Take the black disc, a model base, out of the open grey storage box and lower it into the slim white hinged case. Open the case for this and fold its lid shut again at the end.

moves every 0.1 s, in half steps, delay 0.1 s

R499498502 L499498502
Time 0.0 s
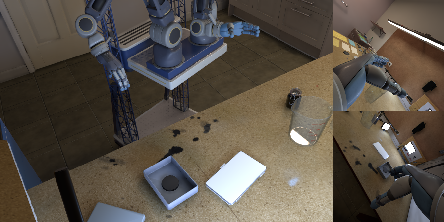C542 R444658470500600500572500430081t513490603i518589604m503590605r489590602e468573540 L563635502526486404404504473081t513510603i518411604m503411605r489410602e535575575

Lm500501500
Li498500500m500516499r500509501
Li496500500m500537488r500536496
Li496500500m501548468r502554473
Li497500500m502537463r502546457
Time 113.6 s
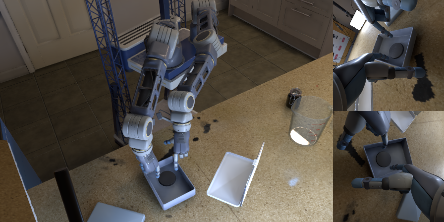C542 R465706408456582536562557445063t568492588i523601599m505534554r492531550e487624476 L497715425501599515506485599059t567508588i524407601m504466554r492468549e531655517

R516496494477518480500 L536478519483502501500
R516500494479518481500 L540486520482504503500
R518502497479518481500 L538490520482502503500e572466517
R525504501477518480500 L536492519483502501500e561472518
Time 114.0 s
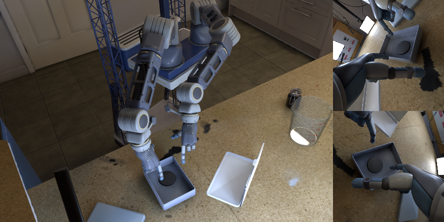C542 R469707406473593526560538429063t568492588i523601599m505534554r492531550e484617480 L504711427500600503508497600059t567508588i524407601m504466554r492468549e547645520

R532504503477518480500 L534492519485502502500
R536504505478516483500 L530492517485502502500
R534506506480516484500 L527494514487502500500
R529504507482514484500 L525494514487502500500
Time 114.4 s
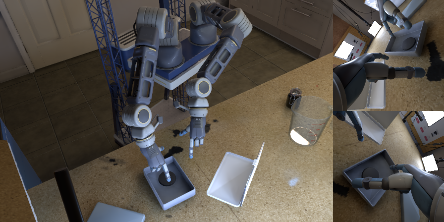C542 R477708406489599513553517417063t568492588i523601599m505534554r492531550e480610484 L512709431499600491509509599059t567508588i524407601m504466554r492468549e559638523

R525504506483512487500 L523494513489502501500
R522504504486510490500 L519496512491502502500
R517502505490510491500e473498507 L516496509492502500500
R510498503493506494500e484498504 L511496505
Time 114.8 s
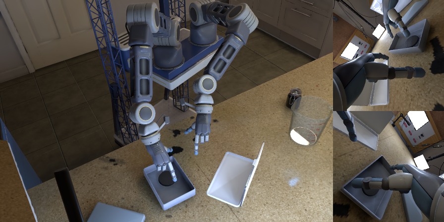C542 R483710406498600502546503411063t568492588i523601599m505534554r492531550e472608487 L516709432498599484510516598059t567508588i524407601m504466554r492468549e565635526

hold
hold
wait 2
Rt494499503i500498501m500499504
Rt479497510i499495503m500501521r500501501
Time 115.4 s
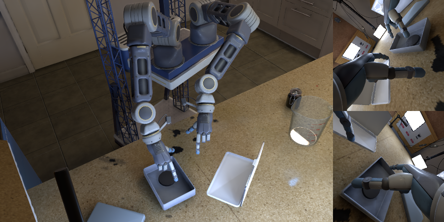C542 R483710406500600500545500411063t568492588i523601599m505534554r492531550e470607487 L517709433498598483511517598059t567508588i524407601m504466554r492468549e566634527

Rt463496514i498491505m500522545r500502503
Rt458498512i497490505m500550547
Rt464501506m501550531r500501504
Rm501534509r500501503
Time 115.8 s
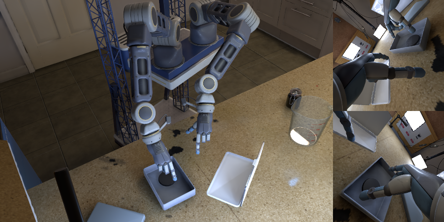C542 R483710406500600500545500411071t535488601i521593603m504549596r492532552e470607487 L517709433498598483511517598059t567508588i524407601m504466554r492468549e566634527

Rt489501500m501518499
hold
Rm500506500
hold
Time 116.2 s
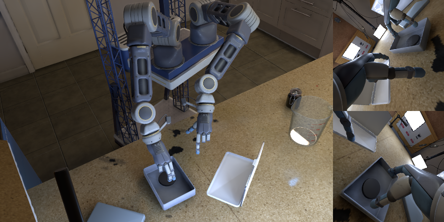C542 R483710406500600500545500411081t513490603i520589604m505587605r492533555e470607487 L517709433498598483511517598059t567508588i524407601m504466554r492468549e566634527

hold
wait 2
R501514502t500505502i500495501m500495500
R501530502
R499538504
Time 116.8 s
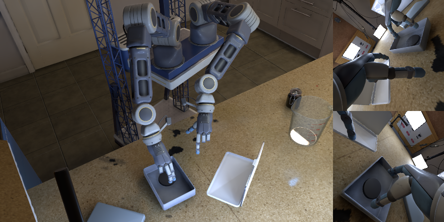C542 R484712407500600500545500411081t513491604i520586605m505587605r492533555e470608487 L517709433498598483511517598059t567508588i524407601m504466554r492468549e566634527

R497538503t500506501m500500501
R499536502t500512501i500497501m500497500r500501499
R499530502t500502500i500499500m500498500r500501500
R499522502t500505501i500495501m500494500r500501499
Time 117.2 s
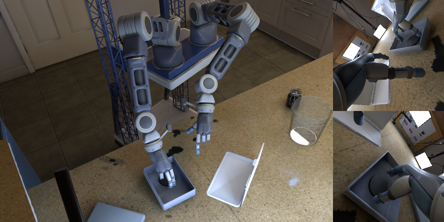C542 R484721407500600500545500411070t513501606i520583606m505584606r492534555e465614484 L517709433498598483511517598059t567508588i524407601m504466554r492468549e566634527

R499514502t500493499i500501500m500501500r500500501
R501506502m500501500
Ri500503499
Rm500502499
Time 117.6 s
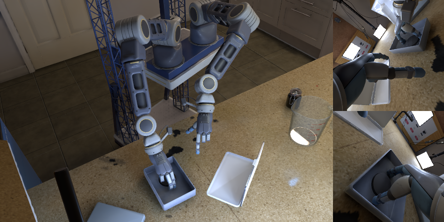C542 R484724407500600500545500411074t513497605i520583606m505582605r492534555e462617483 L517709433498598483511517598059t567508588i524407601m504466554r492468549e566634527

hold
Rt500504500i500496500m500496500
R499500502501500502500i500495500m500494501
R499500502503500503500t500504500i500495500
Rt500504500i500496500
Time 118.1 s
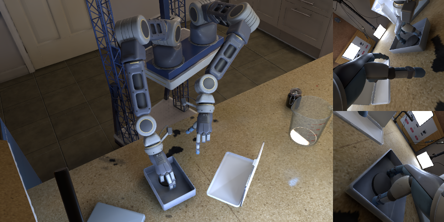C542 R484724406500600500545500411070t513498605i520580605m505582605r492534555e463617483 L517709433498598483511517598059t567508588i524407601m504466554r492468549e566634527

Rt500504500i500495500m500495500
R499502504i500495500m500495500
Rt500504500i500495500m500501500
Ri500495500m500501500
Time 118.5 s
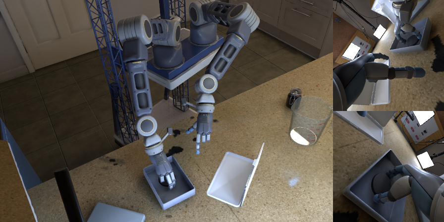C542 R483724406499600501545501411062t513502605i519575605m505578605r492534555e464617483 L517709433498598483511517598059t567508588i524407601m504466554r492468549e566634527

Rt499500500i500499500m500499500
Rr500500499
Rt500501500m500498500
Rt501502500r500500498
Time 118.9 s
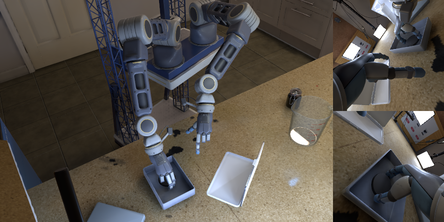C542 R483724406499600501545501411061t512502605i520574605m505578605r492534555e465617483 L517709433498598483511517598059t567508588i524407601m504466554r492468549e566634527

R501494504
R501486504
R501476502i500498500m500499500
R499466502
R499458504
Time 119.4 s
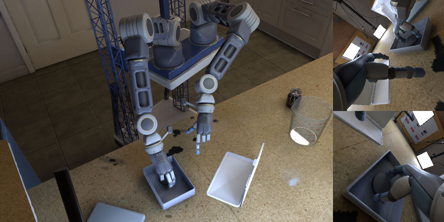C542 R484721406499600501545502411060t513503605i520574605m505576605r492534553e466615483 L517709433498598483511517598059t567508588i524407601m504466554r492468549e566634527

R499454502t500502500m500499500
R501468502
hold
Ri500498500
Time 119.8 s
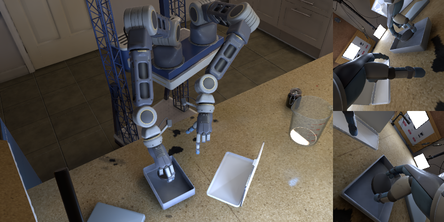C542 R484713406499600502545502411059t513503605i520574605m505576605r492534553e470609486 L517709433498598483511517598059t567508588i524407601m504466554r492468549e566634527

hold
R501496502 L503496509
R514490502 L526492537498496501500
R533482502 L553486568496492501500e565472540
R554482502500502500500 L565484582496492501500e578468555
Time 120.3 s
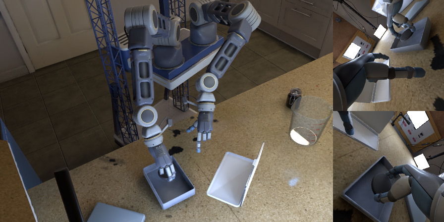C542 R485713407499600502545502411059t513503605i520573605m505575605r492534553e471609486 L520708436498598482509518598059t567508588i524407601m504466554r492468549e569632529

R568488502500504500500t501502500 L566482587496492501500e576468560
R581494501498504499500 L567484589496490501500e573472564
R589496502498504499500m500499500 L568484587496490499500e568478566
R594498501500504500500 L567484585496492499500e562478571
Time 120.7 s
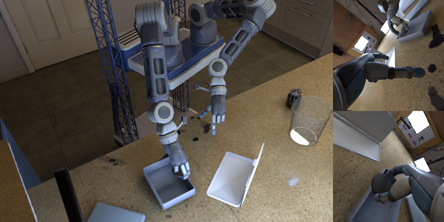C542 R499710406499600501543501410059t513503605i520573605m505575605r492534553e481607486 L534705454499598478502522598059t567508588i524407601m504466554r492468549e586626542

R594498501498504499500i500497500 L565484584496492501500e557476575
R594500501498504499500 L560486579498492501500e549480573
R591502502498504499500t500503500 L552486570498494499500e541484566
R585508501498504499500 L542490554498494499500e532488553
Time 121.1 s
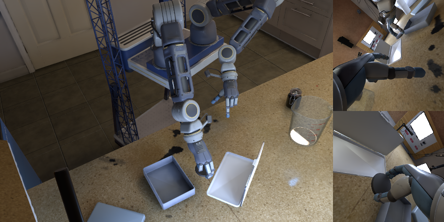C542 R520711406500600501540501408058t513503604i520573605m505575605r492534553e496608486 L549702472500597475496525597059t567508588i524407601m504466554r492468549e599621558

R573516499500504500500 L530492540e521492540
R560526501500502500500 L515494521500498500500
R548530502 L504496507
R529534500
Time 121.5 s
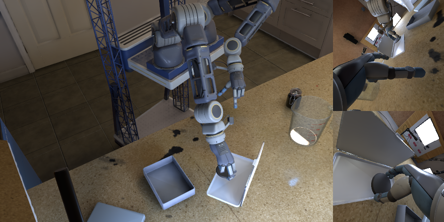C542 R537715406500600501538501407058t513504604i520573605m505575605r492534553e510612486 L556700480501597474494526596059t567508588i524407601m504466554r492468549e604619567

R516534503
R504528501
R500518500
R498508501
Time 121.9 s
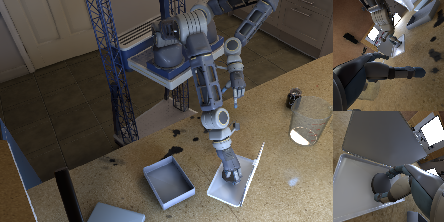C542 R541722406500600500538500407058t513504604i520573605m505575605r492534553e511617483 L556700480501597474493526596059t567508588i524407601m504466554r492468549e604619567

hold
hold
R499498502
Rt500502500i500498500
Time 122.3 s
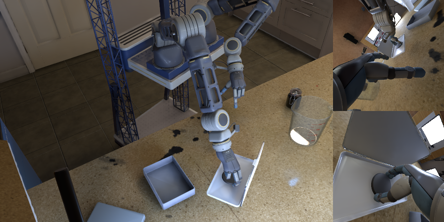C542 R541723406500600500538500407058t513504604i520573605m505575605r492534553e510618482 L556700480501597474493526596059t567508588i524407601m504466554r492468549e604619567

R499500502t500501500i500499500
Rt500499500i500501500m500501500
Rt500497500i500503500m500504500
Rt500495500i500505500m500506500
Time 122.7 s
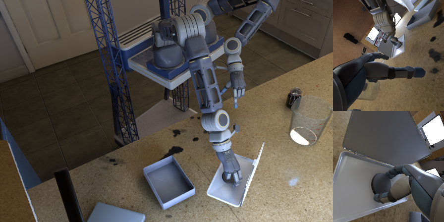C542 R541724406500600500538500407059t513503604i520574605m505575605r492534553e509619482 L556700480501597474493526596059t567508588i524407601m504466554r492468549e604619567

Rt500491500i500510500m500508500r500500501
Rt500494500i500508500m500507500
Rm500505500r500500502
hold
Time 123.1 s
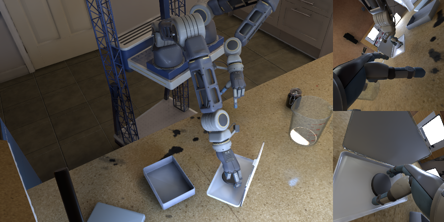C542 R541724406500600500538500407075t513495604i520583605m505582605r492534554e509619482 L556700480501597474493526596059t567508588i524407601m504466554r492468549e604619567

Rm500500501
Rm500499500
R499488502
R499476502m500499500
R499456502
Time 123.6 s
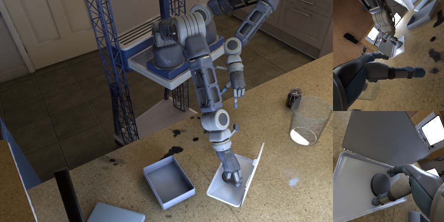C542 R541722406500600500538500407076t513495604i520584605m505583605r492534555e510618482 L556700480501597474493526596059t567508588i524407601m504466554r492468549e604619567

R499444502500502500500
R499458502
hold
hold
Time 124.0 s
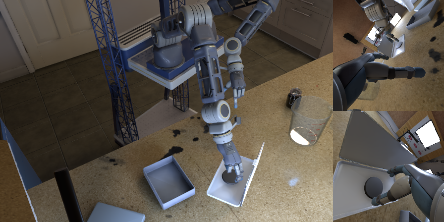C542 R541714406500600500537500407076t513495604i520584605m505583605r492534555e515613488 L556700480501597474493526596059t567508588i524407601m504466554r492468549e604619567

hold
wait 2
R496488505497492497500
R493476508493484494500
R489462509490478491500
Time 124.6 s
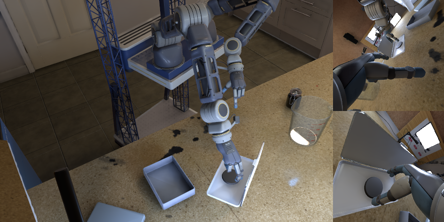C542 R541713406501600499541498409076t513495604i520584605m505583605r492534555e512612487 L556700480501597474493526596059t567508588i524407601m504466554r492468549e604619567

R493456510486474490500
R491448510484472489500
R491446510485470487500
R490446512485468487500
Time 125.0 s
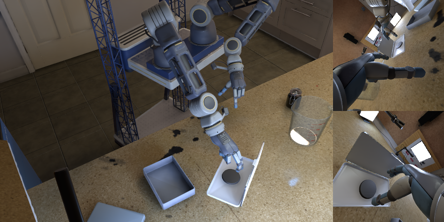C542 R539703408509599490557486419076t513495604i520584605m505583605r492534555e486609484 L556700480501597474493526596059t567508588i524407601m504466554r492468549e604619567

R491448510485468487500
R502450507485470487500
R516454496487472488500e469514499
R544472480490482491500e517518484
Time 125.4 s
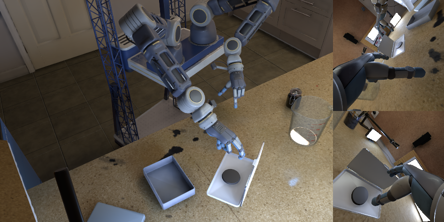C542 R539692409522596482572472437076t513495604i520584605m505583605r492534555e467611486 L556700480501597474493526596059t567508588i524407601m504466554r492468549e604619567

R569494466495494494500e558524474
R564520469501500502500e581520474
R541536481508500509500
R519540491509500513500
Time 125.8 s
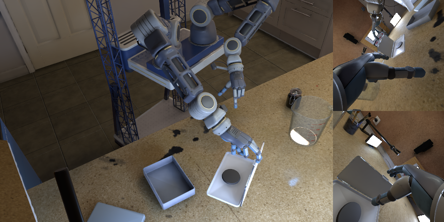C542 R552693402524595482575470441076t513495604i520584605m505583605r492534555e477615482 L556700480501597474493526596059t567508588i524407601m504466554r492468549e604619567

R502540501509502513500
R480524513506502508500
R460506523
R446498528503500503500
